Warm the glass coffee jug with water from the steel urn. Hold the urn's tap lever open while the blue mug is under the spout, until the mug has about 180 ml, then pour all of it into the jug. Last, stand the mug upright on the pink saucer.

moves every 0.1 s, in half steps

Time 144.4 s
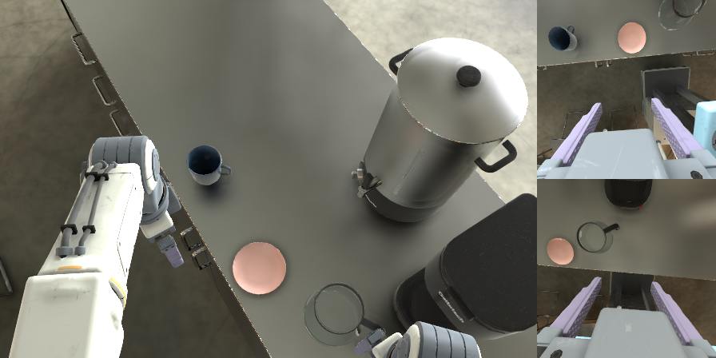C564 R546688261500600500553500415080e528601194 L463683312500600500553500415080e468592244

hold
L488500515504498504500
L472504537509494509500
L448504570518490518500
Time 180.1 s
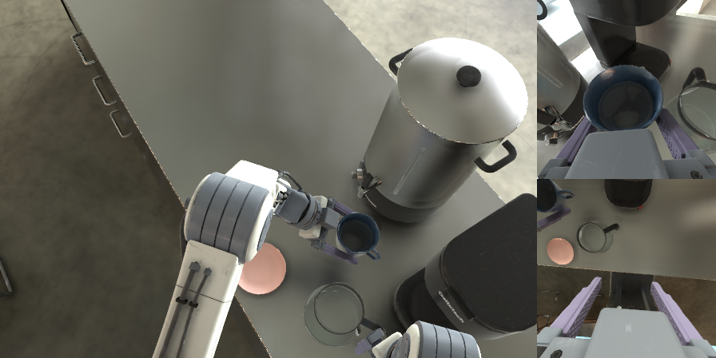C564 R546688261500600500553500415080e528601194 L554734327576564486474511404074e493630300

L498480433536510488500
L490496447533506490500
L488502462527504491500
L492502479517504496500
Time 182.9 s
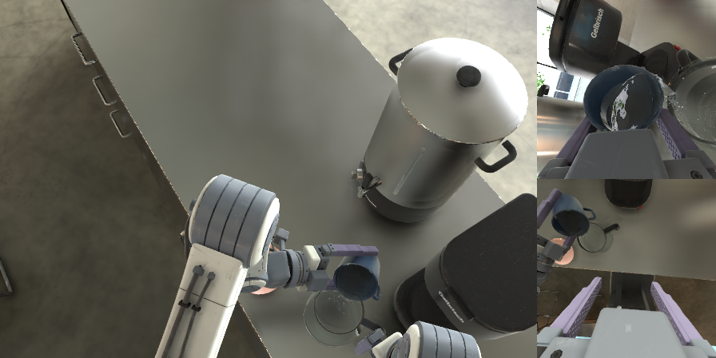C564 R546688261500600500553500415080e528601194 L555727313592536513475583450074e494631300

L503490492536510482500
L503490492534510482500
L503490490532508482500
L501490488533508480500
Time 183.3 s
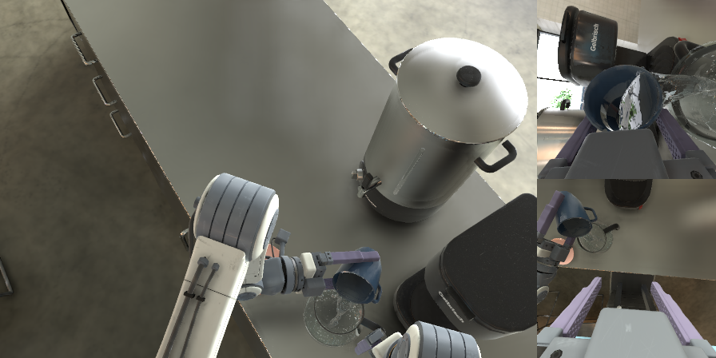C564 R546688261500600500553500415080e528601194 L555726312596523514482594470074e495638304

L499488488533508480500
L500488486533510480500
L498486486533510480500
L498486484533510478500
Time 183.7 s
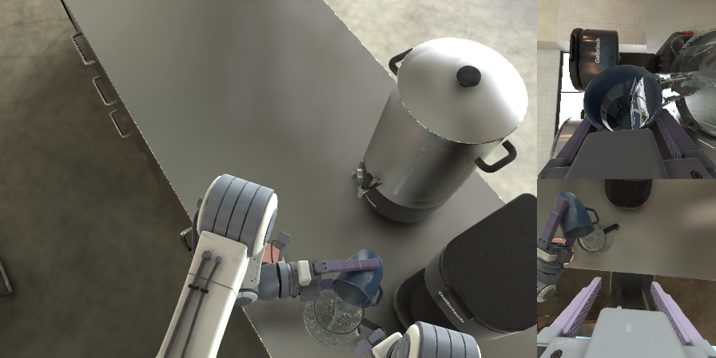C564 R546688261500600500553500415080e528601194 L556724310599508512493599489074e494645307

L496484483533510478500
L494482483533510476500
L494482483533510476500
L494484483529508479500
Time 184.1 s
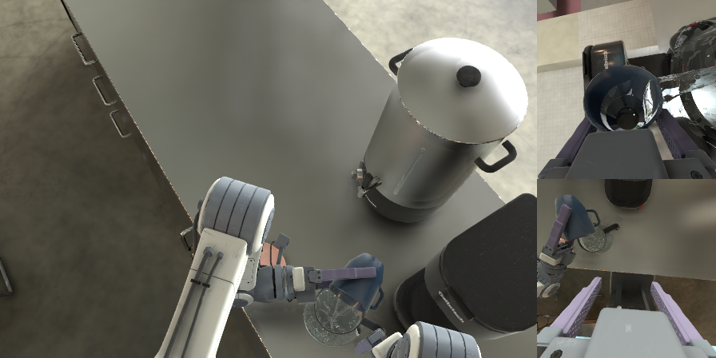C564 R546688261500600500553500415080e528601194 L555721307600493506507599509074e494653310

L496486485522506482500
L495490489513504489500
hold
hold
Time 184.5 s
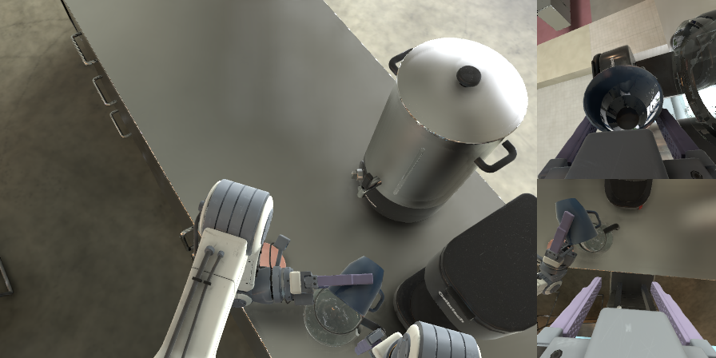C564 R546688261500600500553500415080e528601194 L554720305599485502515597519074e493656311

L500500500
hold
hold
hold
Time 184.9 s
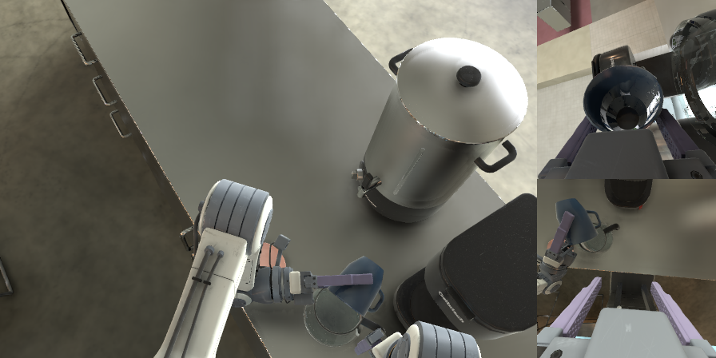C564 R546688261500600500553500415080e528601194 L554720305599485502515597519074e493656311

hold
hold
hold
hold
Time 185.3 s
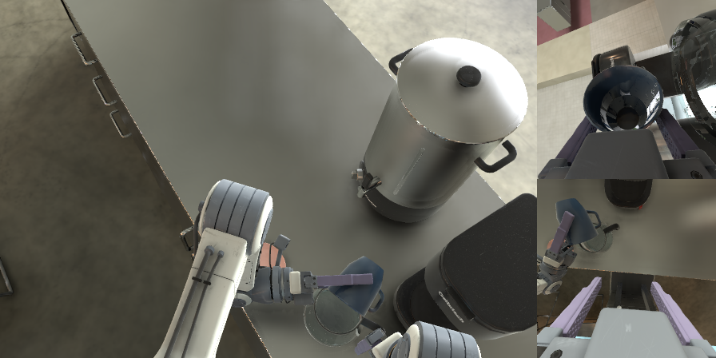C564 R546688261500600500553500415080e528601194 L554720305599485502515597519074e493656311

hold
hold
hold
hold
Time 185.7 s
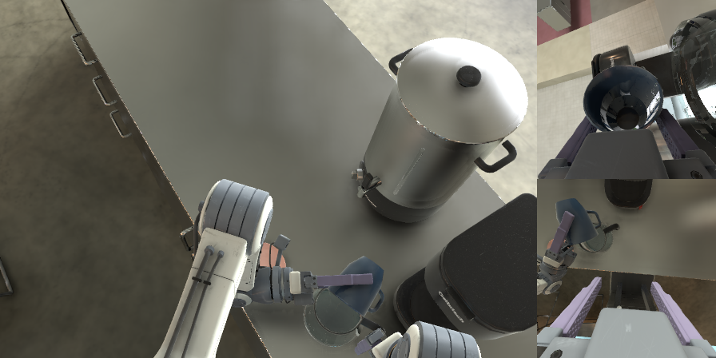C564 R546688261500600500553500415080e528601194 L554720305599485502515597519074e493656311

hold
hold
L500498504491498507500
L501500508482498514500
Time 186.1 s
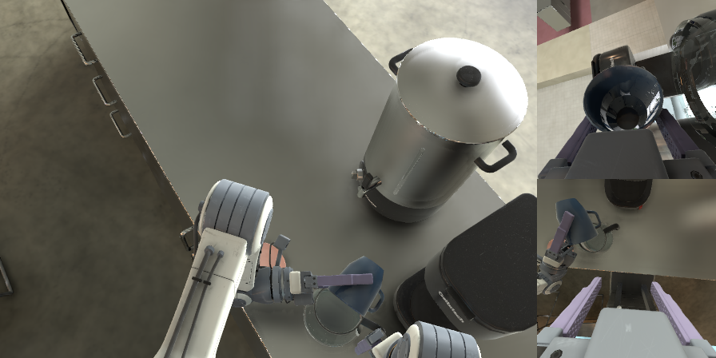C564 R546688261500600500553500415080e528601194 L554720305599485502514597518074e493656311

L502500514469496525500
L502502518458496531500
L499502526451494537500
L493504529450494536500
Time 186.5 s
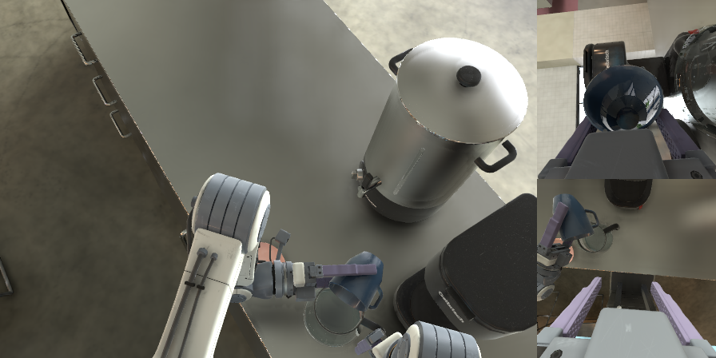C564 R546688261500600500553500415080e528601194 L554720308600503506497600496074e492645308

L484510536450494536500
L473516543448492536500
L458524552448492534500
L445530560450490534500
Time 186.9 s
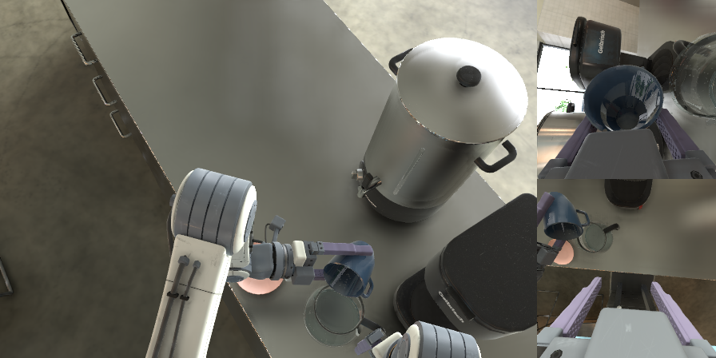C564 R546688261500600500553500415080e528601194 L550723315596526505477591466074e487633304

L430538564450490533500
L420544565450488533500
L411548556448488532500
L406550546448488532500
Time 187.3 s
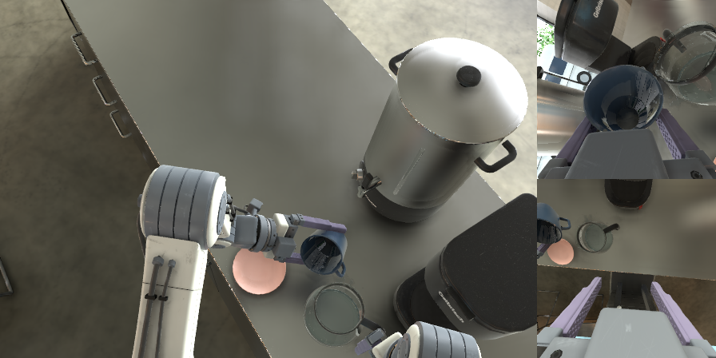C564 R546688261500600500553500415080e528601194 L538730326589545500464572440074e478631304

L404552525446488530500
L403554507444488530500
L403556487444488530500
L402556473444488528500
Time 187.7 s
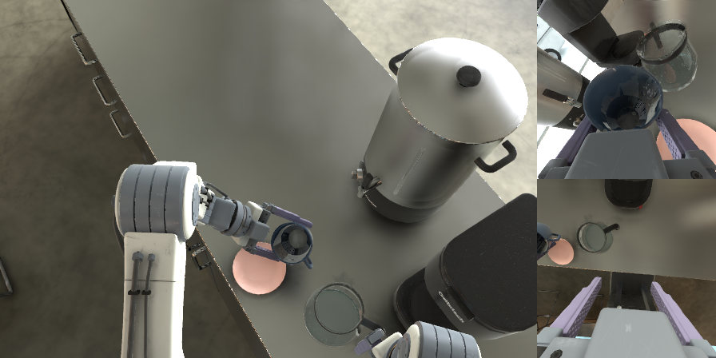C564 R546688261500600500553500415080e528601194 L521739328581558489459542419074e470634307

L410558463447488526500
L420558465451490523500
L441562473460494520500
L462564484468496514500
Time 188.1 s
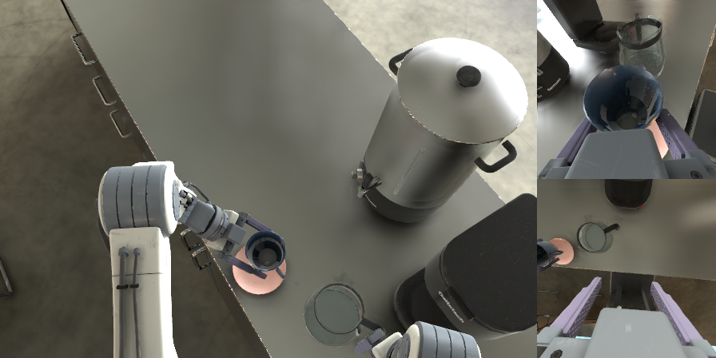C564 R546688261500600500553500415080e528601194 L507749323573564476460511409074e463641310

L481554494479498510500
L492540497487498505500
L498522500
hold
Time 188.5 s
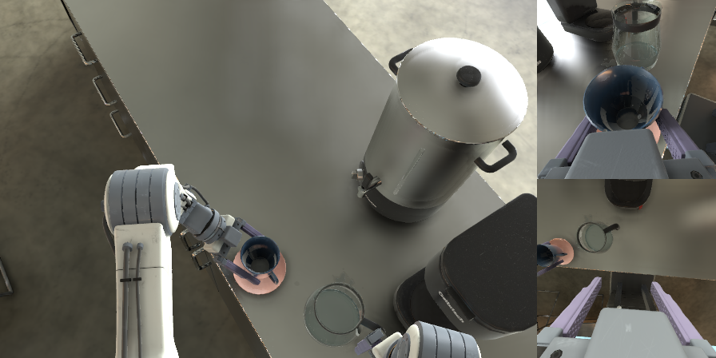C564 R546688261500600500553500415080e528601194 L505757322571564470461500408074e462649313

hold
hold
L500506500
L498514502
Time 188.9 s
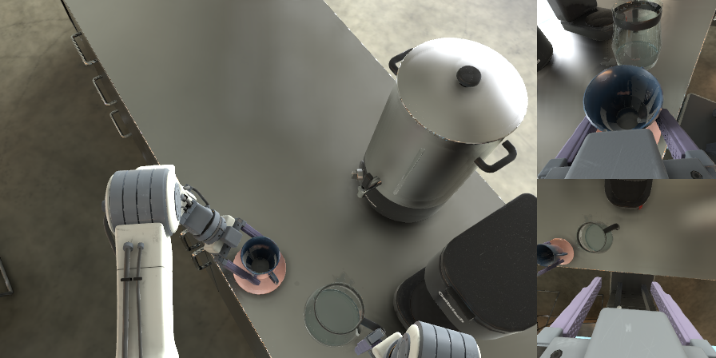C564 R546688261500600500553500415080e528601194 L505758322571564470461500408074e462649313

L498526502
L498530502
L500528500
L500518500
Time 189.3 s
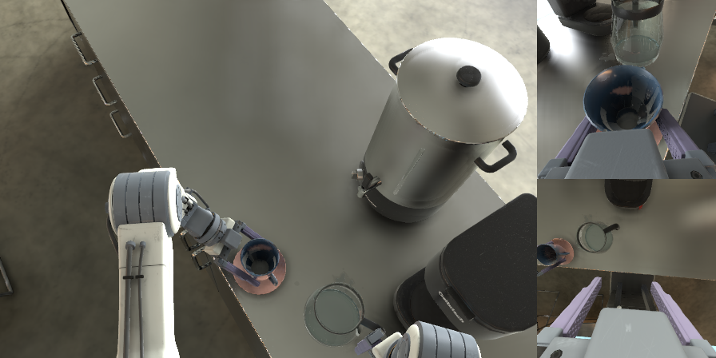C564 R546688261500600500553500415080e528601194 L505763322571564470461500408074e462654314

L500510500
hold
hold
L500500500500500500510
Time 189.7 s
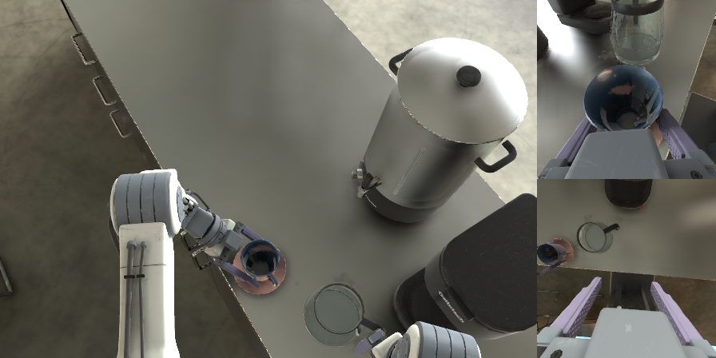C564 R546688261500600500553500415080e528601194 L505764322571564470461500408074e462655314

hold
hold
hold
L498500500
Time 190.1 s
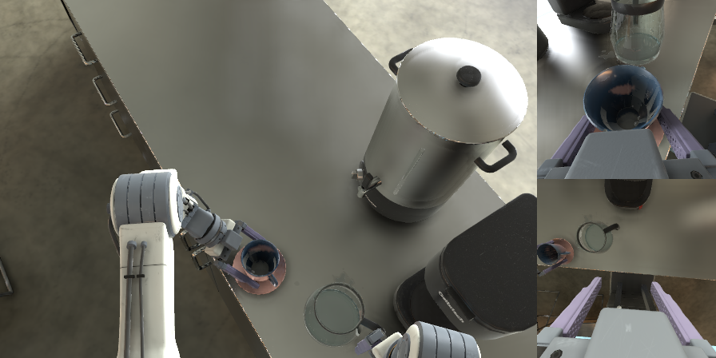C564 R546688261500600500553500415080e528601194 L505764322571564470461500408080e462655314

L490492503
L481482508
L468470514
L458460517
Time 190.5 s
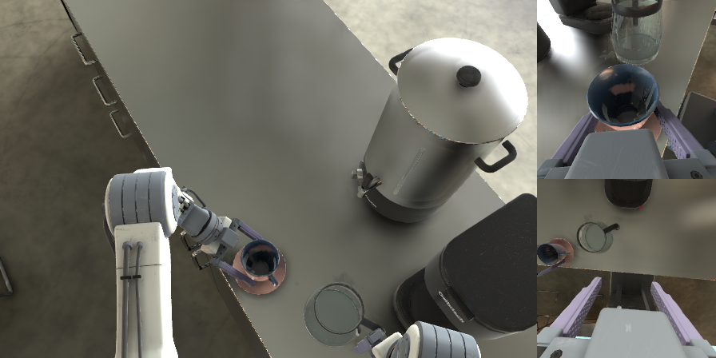C564 R546688261500600500553500415080e528601194 L502762323571564470461500408080e460653314

L454452519
L454446519
L458438517
L462430516
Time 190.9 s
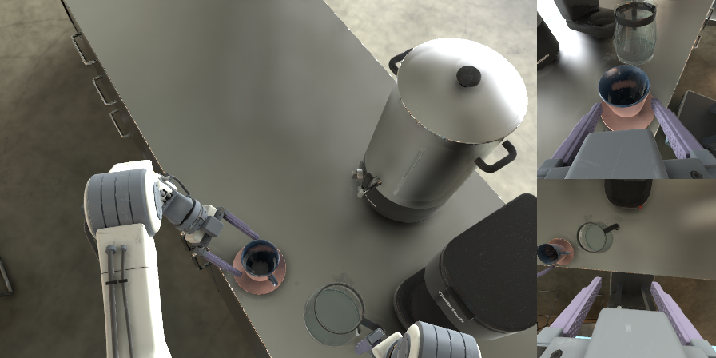C564 R546688261500600500553500415080e528601194 L494753327571564470461500408080e455647311

L464420516
L466414514
L468418512
L473430509
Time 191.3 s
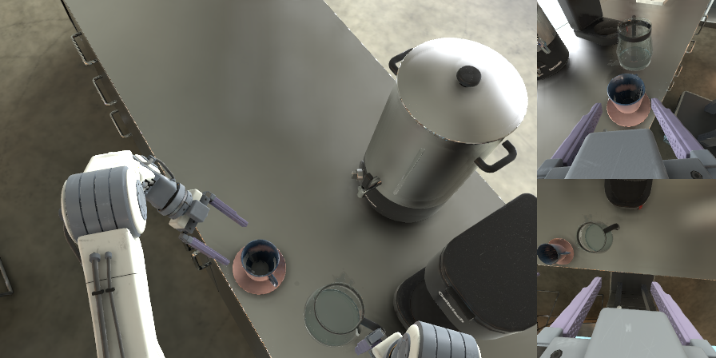C564 R546688261500600500553500415080e528601194 L488739329571564470461500408080e453638307

L483456506
L492478503
hold
hold
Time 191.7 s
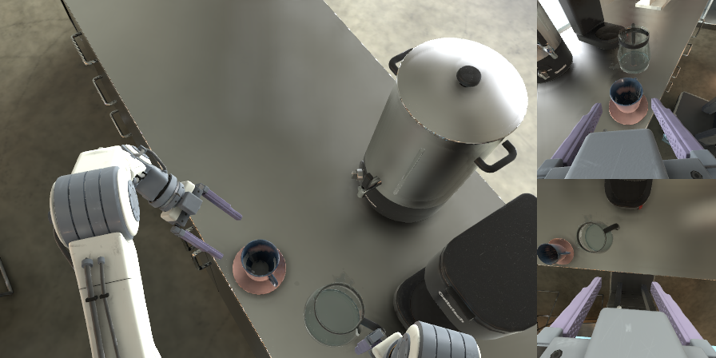C564 R546688261500600500553500415080e528601194 L486733330571564470461500408080e452635305

hold
hold
hold
hold
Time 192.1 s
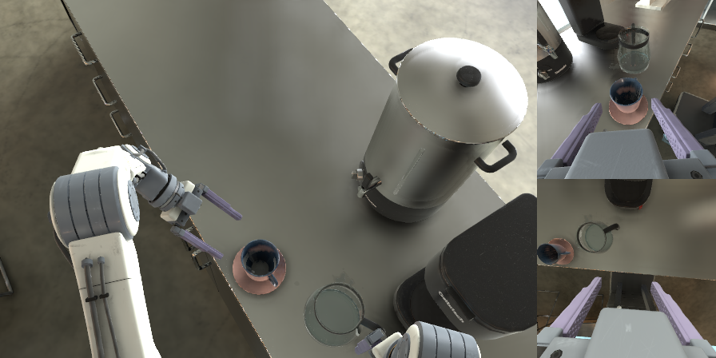C564 R546688261500600500553500415080e528601194 L486733330571564470461500408080e452635305

hold
hold
hold
hold
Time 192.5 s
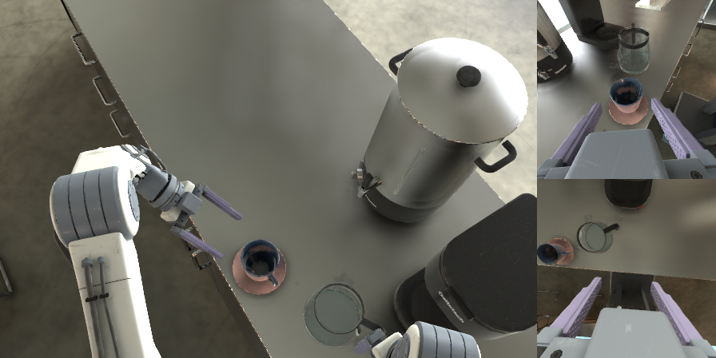C564 R546688261500600500553500415080e528601194 L486733330571564470461500408080e452635305

hold
hold
hold
hold
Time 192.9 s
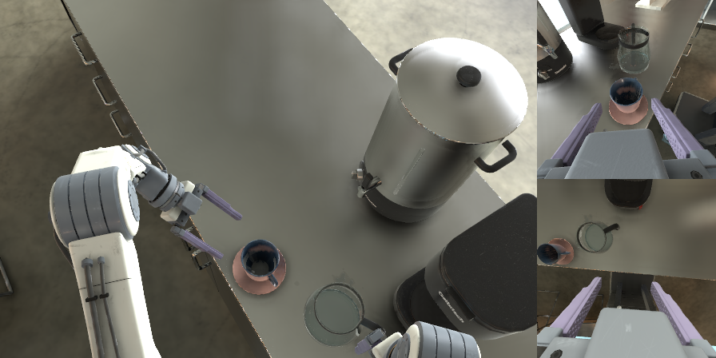C564 R546688261500600500553500415080e528601194 L486734330571564470461500408080e452635305

hold
hold
hold
hold
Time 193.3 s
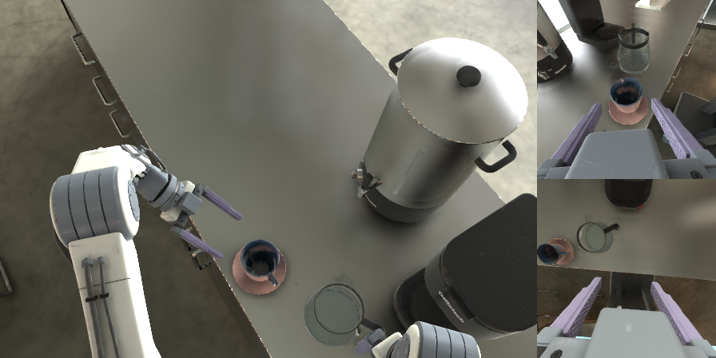C564 R546688261500600500553500415080e528601194 L486734330571564470461500408080e452635305

done
